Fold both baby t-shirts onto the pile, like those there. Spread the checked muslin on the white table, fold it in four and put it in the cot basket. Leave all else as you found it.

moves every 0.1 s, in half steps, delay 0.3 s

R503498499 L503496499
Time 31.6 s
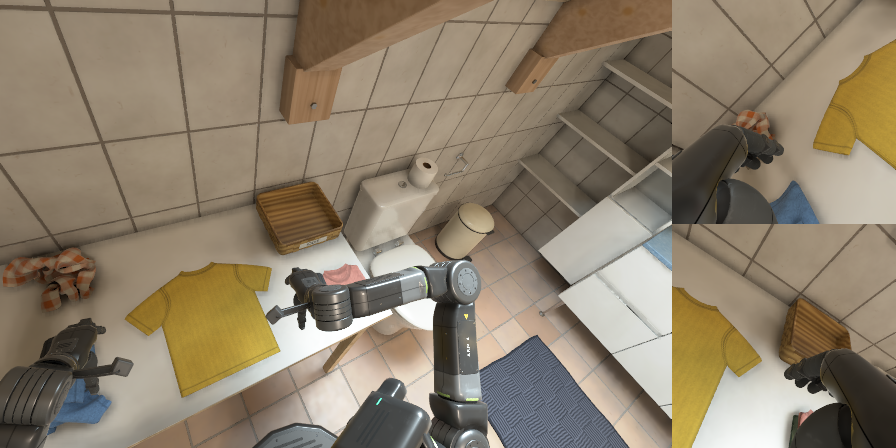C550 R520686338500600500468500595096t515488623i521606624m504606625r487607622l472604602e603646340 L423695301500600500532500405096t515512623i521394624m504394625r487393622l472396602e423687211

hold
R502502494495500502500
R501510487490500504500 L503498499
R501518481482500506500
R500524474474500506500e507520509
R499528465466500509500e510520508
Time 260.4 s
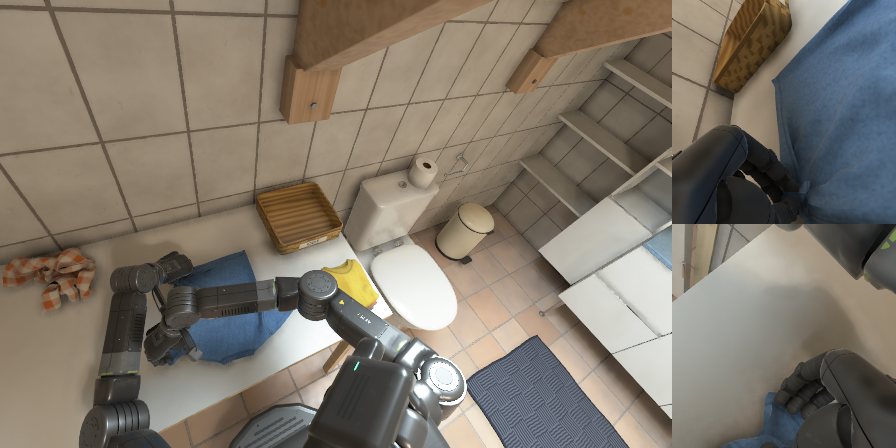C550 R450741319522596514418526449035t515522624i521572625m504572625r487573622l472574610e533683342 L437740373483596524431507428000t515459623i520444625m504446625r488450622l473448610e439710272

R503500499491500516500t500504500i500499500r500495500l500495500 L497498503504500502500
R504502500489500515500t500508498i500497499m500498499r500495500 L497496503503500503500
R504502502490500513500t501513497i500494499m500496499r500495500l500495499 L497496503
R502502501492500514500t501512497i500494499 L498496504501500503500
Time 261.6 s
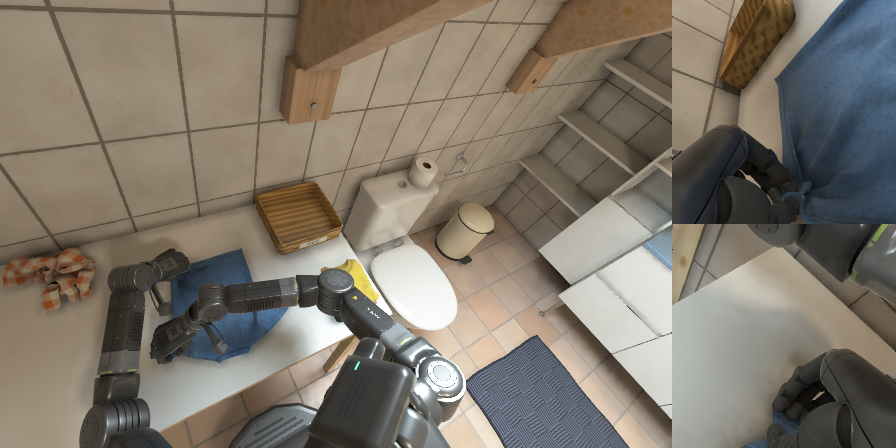C550 R449743319495600498415495448012t516537622i521564624m504564624r487563622l472565609e546693351 L434739376480594529431507428000t515459623i520444625m504446625r488450622l473448610e439710273

Rr500499500l500499500
Rl500498500
Rr500499500
Rt500497501m500500501r500499500
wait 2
Ri500499500m500499500r500499500
hold
Rr500500499
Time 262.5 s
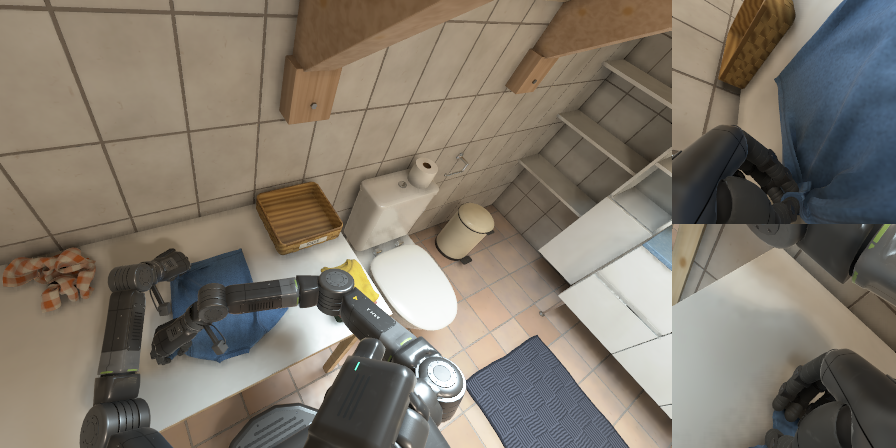C550 R449743318495600498415495448015t515534624i521565625m504563625r487559622l472561609e547693351 L434739376480594529431507428000t515459623i520444625m504446625r488450622l473448610e439710273

Rt500496500m500501500r500503500l500503500
R506500502r500505500l500504500
Ri500499500r500505500l501505500
R506500500497500501500t500498501i500501500r500499500l501500500
R506500500t500504500i500498500m500499500r500496500l500496500
R506500502499500502500t501509498i500496499m500497499
R506500502499500502500t501511497i500494499
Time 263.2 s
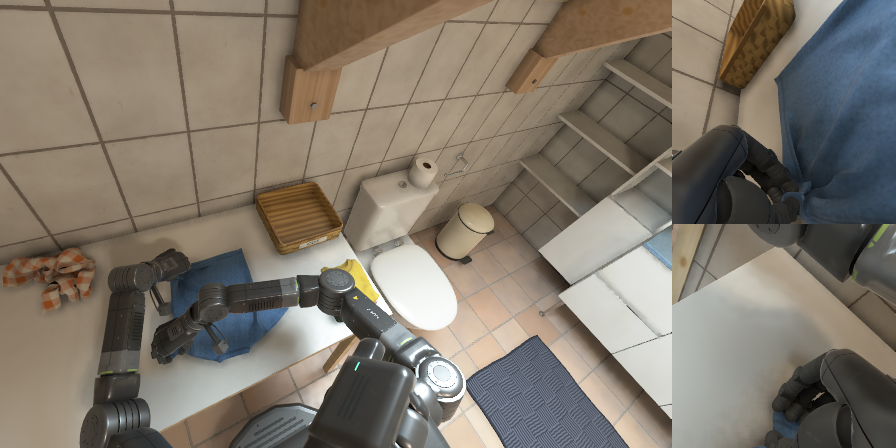C550 R449743319495600498415495448017t515532623i521564625m504563625r487563621l472565609e547693351 L434739376480594528431507428000t515459623i520444625m504446625r488450622l473448610e439710273

Rt501509497m500497499r500498500l500498500
R504498500498500504500i500497499
R504498500m500498500
R506498500498500504500r500499500
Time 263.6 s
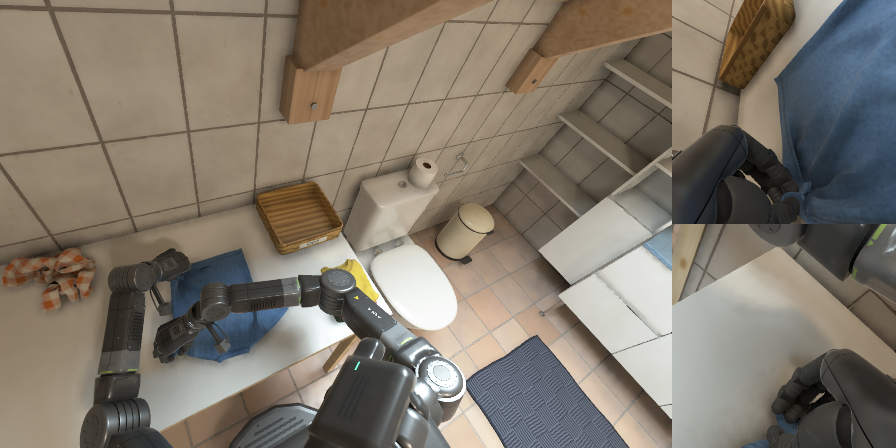C550 R450743319494600497415493448007t516539622i521561624m504561624r487559621l472561609e548694351 L434739376480594529431507428000t515459623i520444625m504446625r488450622l473448610e439710273

R506496500t500501500i500499500l500499500
R506498502498500504500m500498500
R506498502498500504500t500501500i500499500r500499500
R506498502497500503500t500502500i500499500m500498500l500499500
